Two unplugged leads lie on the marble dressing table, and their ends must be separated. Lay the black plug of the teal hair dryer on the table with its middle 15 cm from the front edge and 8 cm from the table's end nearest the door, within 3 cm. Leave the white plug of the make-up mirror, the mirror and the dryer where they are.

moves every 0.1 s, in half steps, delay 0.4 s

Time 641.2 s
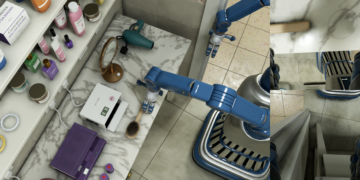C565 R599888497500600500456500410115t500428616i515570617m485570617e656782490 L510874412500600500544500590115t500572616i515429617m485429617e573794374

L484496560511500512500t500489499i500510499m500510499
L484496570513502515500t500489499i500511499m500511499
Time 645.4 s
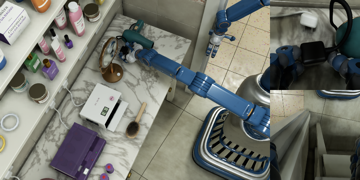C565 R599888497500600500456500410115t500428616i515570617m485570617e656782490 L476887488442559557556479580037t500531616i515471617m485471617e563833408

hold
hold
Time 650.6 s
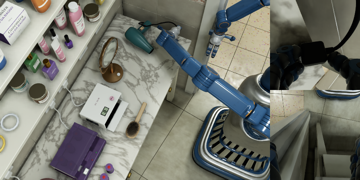C565 R599888497500600500456500410115t500428616i515570617m485570617e656782490 L543885511531574560556435551037t500531616i515471618m485471618e568831415

L490494517504510527500
L490494517504510529500
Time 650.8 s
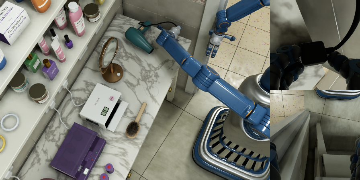C565 R599888497500600500456500410115t500428616i515570617m485570617e656782490 L542885511530575560558436551037t500531616i515471618m485471618e568831415

L489492520505512531500
L489492522506512533500
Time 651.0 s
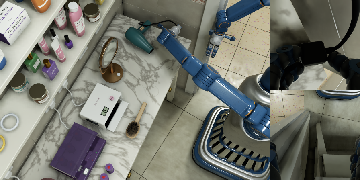C565 R599888497500600500456500410115t500428616i515570617m485570617e656782490 L542885512526576560564440548037t500531616i515471618m485471618e569830416

L488494521504512534500
L488494521504512534500
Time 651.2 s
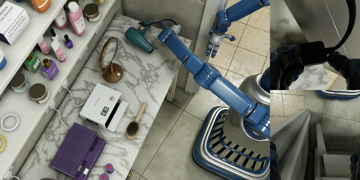C565 R599888497500600500456500410115t500428616i515570617m485570617e656782490 L540884515519577560573448544037t500531616i515471618m485471618e571829418

L488494521506512533500
L488494521505512535500
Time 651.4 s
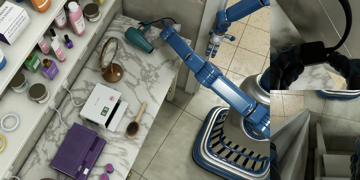C565 R599888497500600500456500410115t500428616i515570617m485570617e656782490 L539883516515578561579454541037t500531616i515471618m485471618e572829419

L487492519505510535500
L488492518505508535500e507488503
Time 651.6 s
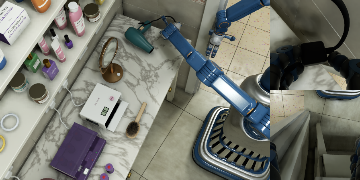C565 R599888497500600500456500410115t500428616i515570617m485570617e656782490 L538883519507579561586464536037t500531616i515471618m485471618e573828420

L486494515505504535500
L486496512504500534500
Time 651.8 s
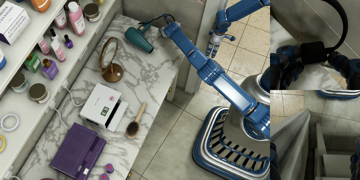C565 R599888497500600500456500410115t500428616i515570617m485570617e656782490 L536882521501578563591474531037t500531616i515471618m485471618e574827421

L487498502505488528500
L490500490505478521500
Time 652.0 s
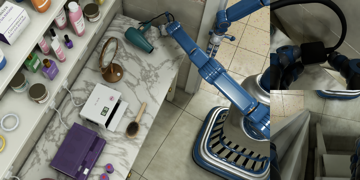C565 R599888497500600500456500410115t500428616i515570617m485570617e656782490 L534881524490575565596489527037t500531616i515471618m485471618e576825422

L494500477506470508500
L496500471505466497500
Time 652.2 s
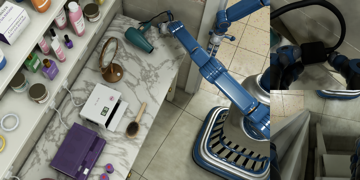C565 R599888497500600500456500410115t500428616i515570617m485570617e656782490 L533881525484573566597499525037t500531616i515471618m485471618e576824422

L497502468503466490500
L501504467502466486500
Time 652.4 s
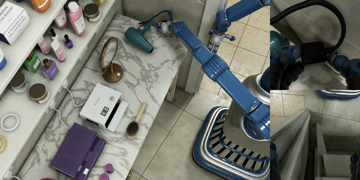C565 R599888497500600500456500410115t500428616i515570617m485570617e656782490 L532881526474570567595509529037t500531616i515471618m485471618e579821423

L501504467503468483500
L503506469503470483500
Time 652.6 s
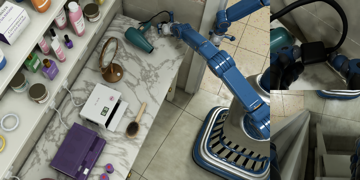C565 R599888497500600500456500410115t500428616i515570617m485570617e656782490 L531881524464567565591512539037t500531616i515471618m485471618e585816425

L502508472502472486500
L504506475502476486500
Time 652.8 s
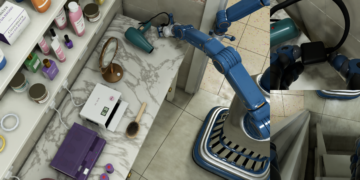C565 R599888497500600500456500410115t500428616i515570617m485570617e656782490 L531882520458567561586508550037t500531616i515471618m485471618e590812427

L504506478502480486500
L502504479502482489500
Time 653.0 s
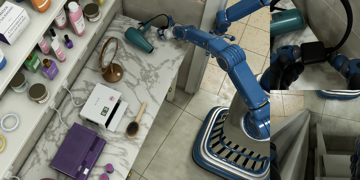C565 R599888497500600500456500410115t500428616i515570617m485570617e656782490 L531882516455570556578500563037t500531616i515471618m485471618e595809429

L502506482500484490500
L502506486500488493500
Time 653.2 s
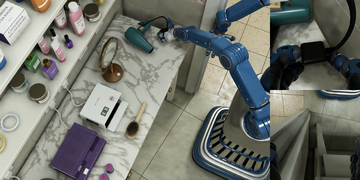C565 R599888497500600500456500410115t500428616i515570617m485570617e656782490 L531883514453571553572497569037t500531616i515471618m485471618e597809429

L501506492501492494500
L500506493499494496500
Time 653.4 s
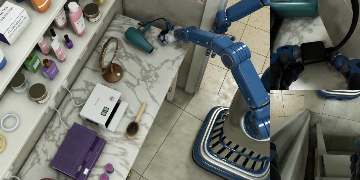C565 R599888497500600500456500410115t500428616i515570617m485570617e656782490 L531884510453574549565491575037t500531616i516471618m485471618e598807429

hold
L500502497
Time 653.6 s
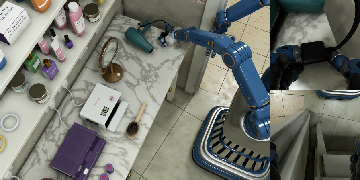C565 R599888497500600500456500410115t500428616i515570617m485570617e656782490 L531885509453575546560489579037t500531616i516471618m485471618e599807430

hold
Li499512495m500512495
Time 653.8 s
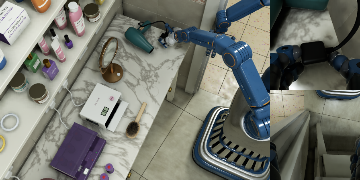C565 R599888497500600500456500410115t500428616i515570617m485570617e656782490 L532885508453576546559488580037t500531616i516471618m485471618e599807430

L500502500502500499500t500486494i500509497m500509497
Lt500495498i500503499m500503499
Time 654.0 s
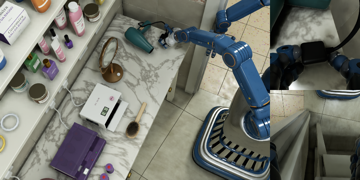C565 R599888497500600500456500410115t500428616i515570617m485570617e656782490 L531886508453576545557487581037t500531616i516472618m485471618e599807430

Lt500501500i500499500m500499500
Lt500501500m500499500
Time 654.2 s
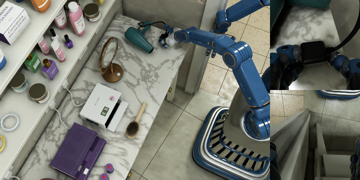C565 R599888497500600500456500410115t500428616i515570617m485570617e656782490 L531886507453576545557487581037t500531616i516472618m486471618e599807430

Lt500502500i500498500m500498500
L500498500t500503500i500497500m500497500
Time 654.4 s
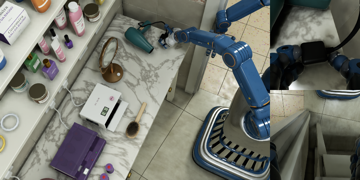C565 R599888497500600500456500410115t500428616i515570617m485570617e656782490 L531886507453576545557487581037t500531616i516472618m486471618e599807430

Lt500506500i500493500m500494500
Lt500510500i499487500m500489500
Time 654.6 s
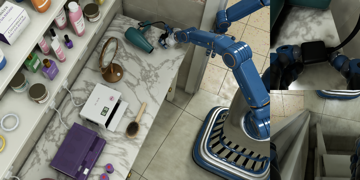C565 R599888497500600500456500410115t500428616i515570617m485570617e656782490 L531886507453576545557487581039t500532616i516471618m486470618e599807430

Lt500509500m499489500
Li499492500
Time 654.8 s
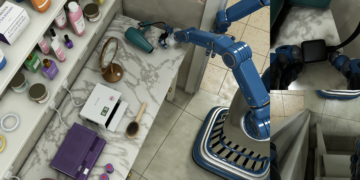C565 R599888497500600500456500410115t500428616i515570617m485570617e656782490 L531886507454576545557487581040t500533616i516470618m486470618e599807430

hold
Li500499500
